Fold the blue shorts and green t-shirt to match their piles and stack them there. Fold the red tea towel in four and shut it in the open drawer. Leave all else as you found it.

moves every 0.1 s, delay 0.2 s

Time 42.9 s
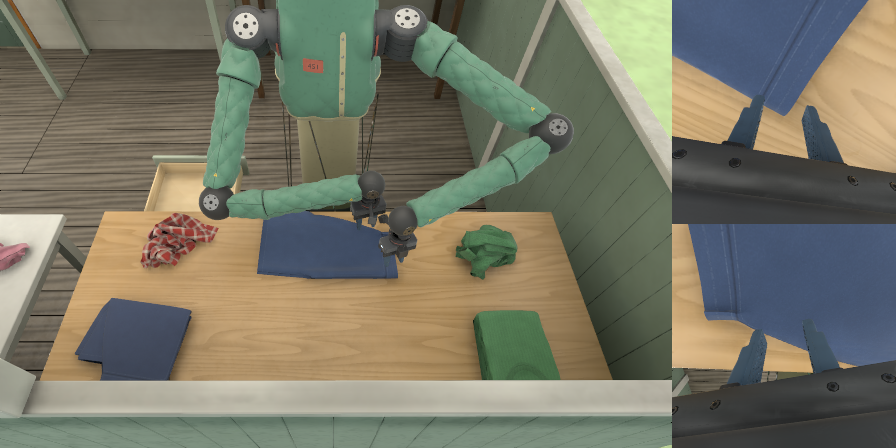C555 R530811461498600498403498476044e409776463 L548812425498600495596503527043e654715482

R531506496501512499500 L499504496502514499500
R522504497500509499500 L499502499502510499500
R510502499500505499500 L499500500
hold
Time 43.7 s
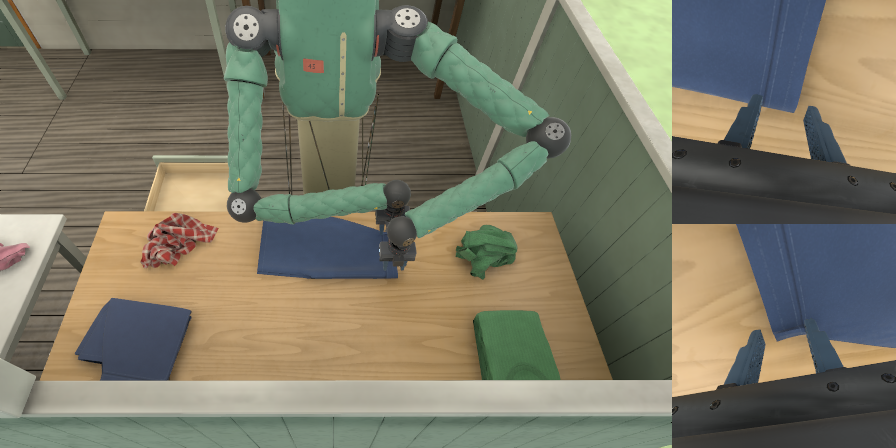C555 R547814458500600500400500499044e423781466 L548814422500600500600500502047e651715479

hold
R499498502
hold
hold
hold
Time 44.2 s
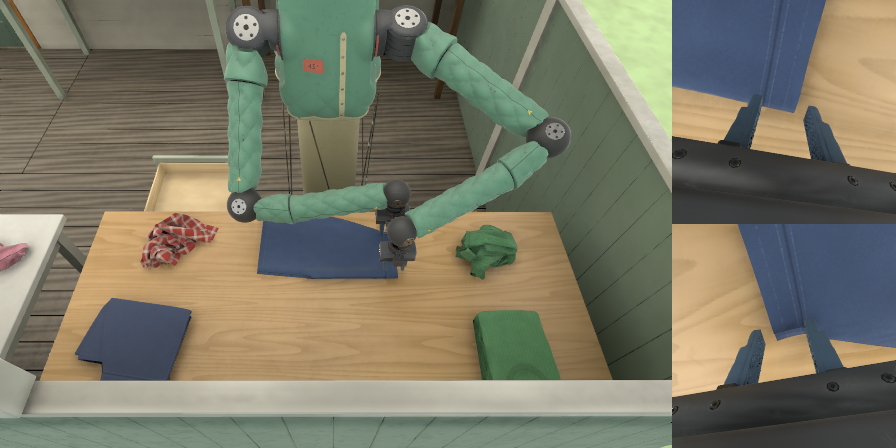C555 R547814458500600500400500499044e423781466 L548814422500600500600500502047e652715479

R500505500500500502500 L500506500500501501497
R500513498500500503496 L501513500500501503494
R501518498500500504500 L501518500500500505500
R500519498500500505500e510498498 L500519500499499505500
R500516499 L500516500499500503500
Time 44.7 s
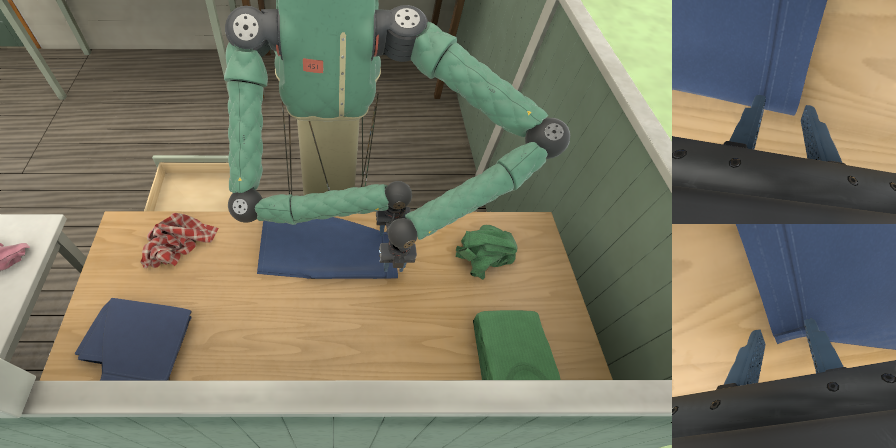C555 R547818457497600500400497499040e425782466 L548818422497600500600503501041e652718480

R499510500499500501500 L499510501
R498506501 L499506501500500500500
R498503501
hold
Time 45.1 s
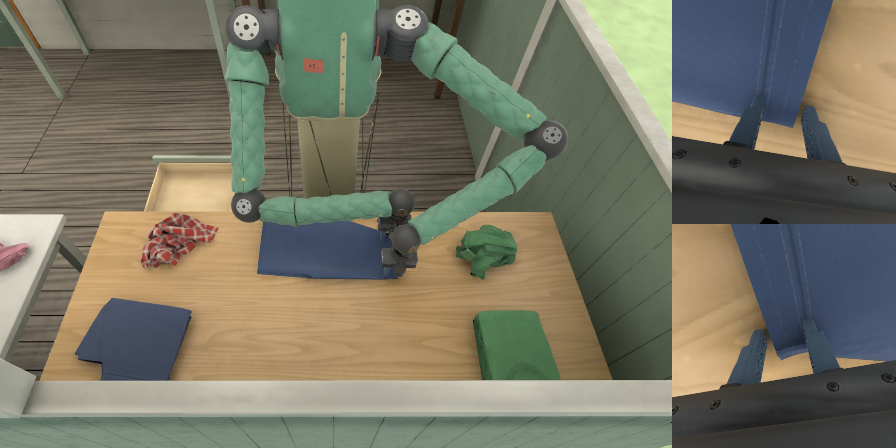C555 R547824457493600500400493499040e426781466 L548824422493600500600507501040e652720481

hold
hold
R498503501500500500494 L499503502501500499494
R496503501500500500488 L498503502501500499488
L497503502
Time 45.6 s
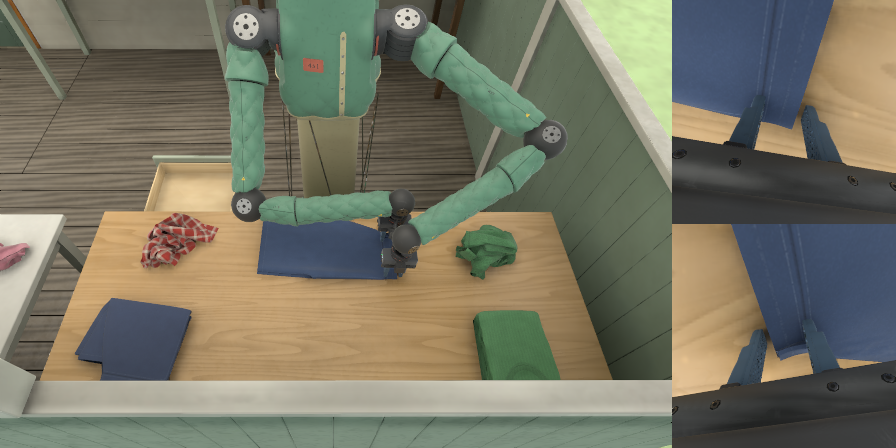C555 R547824457492600499400492499040e427781466 L548824422492600499600508501041e652720481

R497503501501500499492 L497503501500500499492e495500494
R496503501 L497502501
R495503501500500499492 L498502501500500499494
R495503502 L497502501
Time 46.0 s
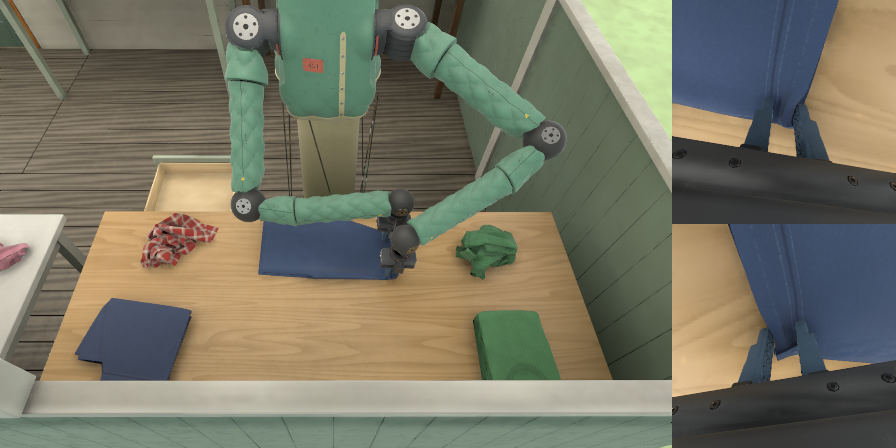C555 R547824457492600500400492499024e426781466 L547824422492600500600508501022e651720480

R496504502500500500492 L498502501500500499493
R496503501 L497502501
R495504501500500500493 L497503501500500499493
R495504501 L497503501
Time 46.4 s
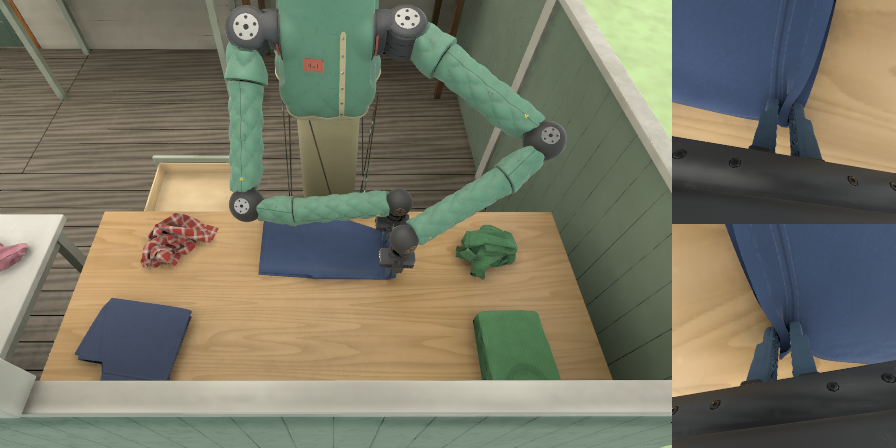C555 R546824457493600500400493499014e425781466 L546824422492600500600508501014e651720480

R495504502501500500495 L496503501500500499495
R495504502501500500495 L496503501500500499495
R495504502500500500495 L496503501500500500495
hold
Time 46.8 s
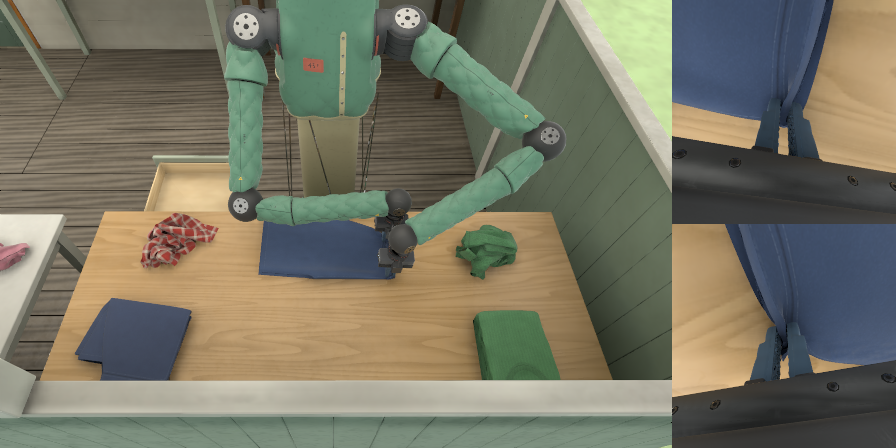C555 R545824457493600500400493499009e423781466 L545824422493600499600507501010e650720479

hold
L498503500
hold
hold
R497504502
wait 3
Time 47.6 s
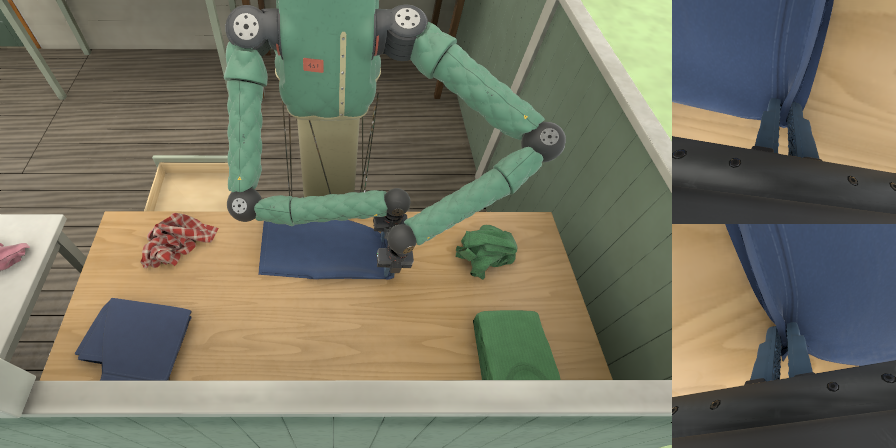C555 R544824457493600499400493499009e423781466 L545824422492600500600508501010e650720479

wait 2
R496498502 L497497501
R494491502 L495490501500500499500
R491483501e494486487 L491482500
R488476501500500499500e489475479 L488475500500500499500
R486473502500500498500e485479484 L486473501500500498500
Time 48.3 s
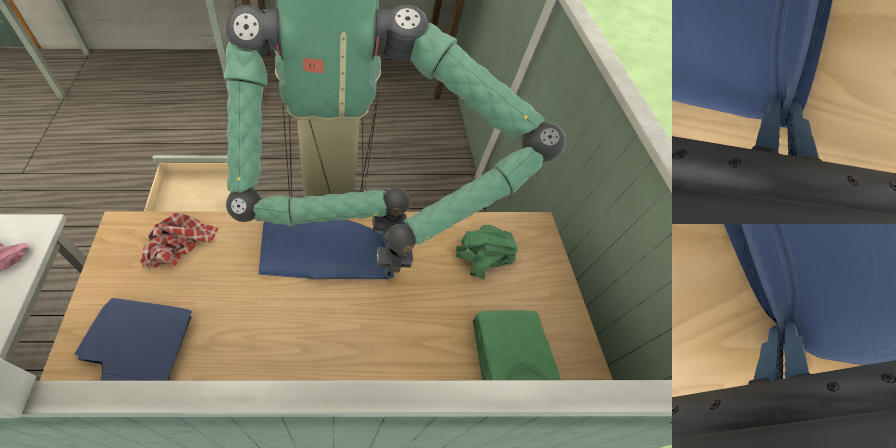C555 R543822457493600500400493499004e421779464 L544822422493600500600507501010e650719478

R485475503501500497490e484486492 L484474502500500497500
R482477502501500497500e479479488 L481476502500500496500
R481479501500500497500e477476486 L480478501500500496500
R483483500500500497500e480485492 L483483500500500497500
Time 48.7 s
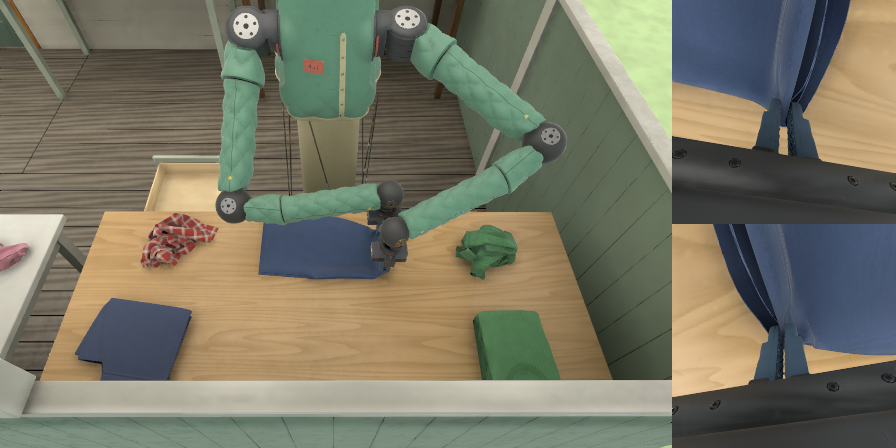C555 R537811457496600500400496499004e413770458 L538811422496600500600504501010e646715473

R487488501e486495499 L487489500500500498500
R492493502e493498500 L492493501
hold
hold
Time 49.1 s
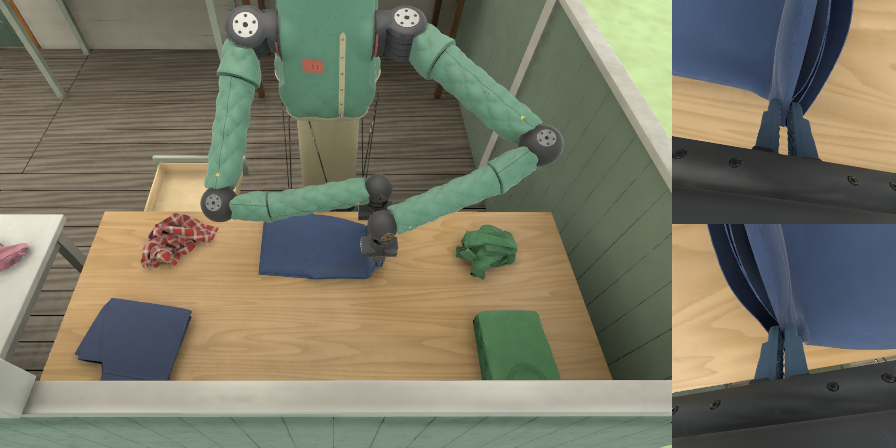C555 R530805456500600500400500499004e406766456 L531805422500600500600500501010e642714469

hold
hold
hold
R499499501
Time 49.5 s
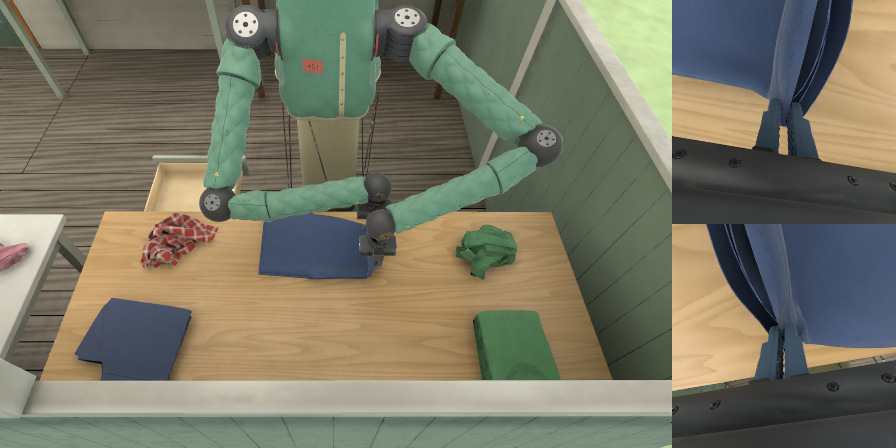C555 R530805457499600500400499499004e406766456 L531805422500600500600500501010e642714469

R498498501500500499500 L498498500
R493493501500500498500 L494493501500500499500
R487486501500500497500 L487486501500500497500
R478479501500500496500 L477478501499500495500
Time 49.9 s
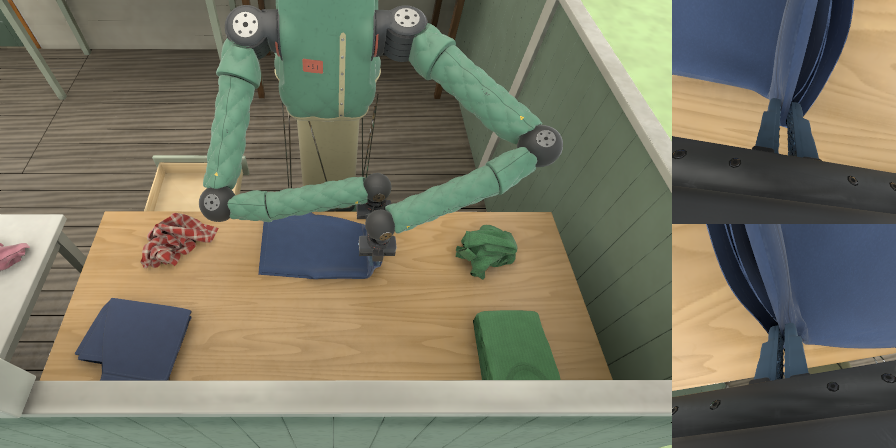C555 R530805456500600500400500499004e404766456 L531805422500600500600500501010e642713468

R471475502500500495500 L471474501500500494500
R467474501500500494500 L467473501500500494500
R467476502501500494500 L467475501500500494500e465490473
R468479502501500494500 L468480501500500494500e464490474
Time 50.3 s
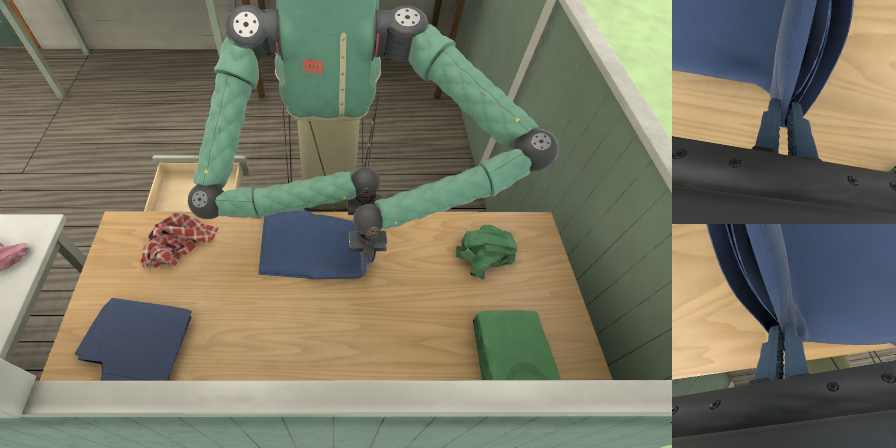C555 R520796456507600500400507499004e391763458 L521796421507600500600493502010e631710459

R467481501500500494500 L467482500500501494500
R466484501500500494500e455489516 L465484501500500493500
R463485501500501493500 L463484501500500493500
R462486502500500493500 L462485501499500493500
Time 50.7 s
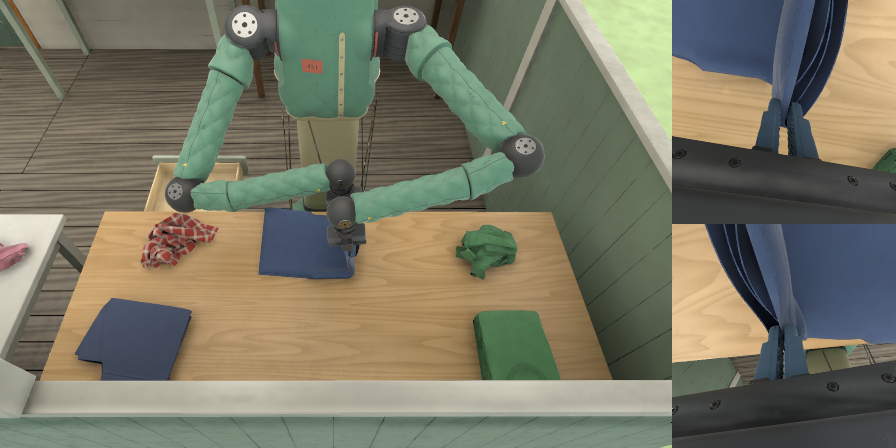C555 R506788456516599500401516499004e373759464 L507788421515599501599485501010e616706448

R461487502500500493500 L461487501499500493500
R462490501500500493500 L461490501500500493500
R462493501501500493500 L462493501500500493500
R463498501500500493500 L463497501500500493500e448500485
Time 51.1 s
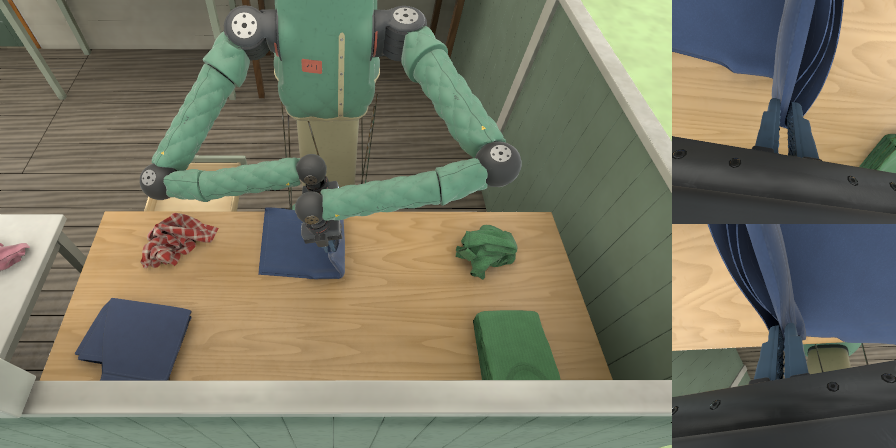C555 R490782456526597500403526499004e352755476 L491782421526597500597474501010e596703439

R464501501500500493500 L464501500500501493500e446500487
R464505501500500493500 L463505501500500493500
R463507502500500493500 L463507501499500493500e444505492
R464510502500500493500 L464509501499500493500e442493493
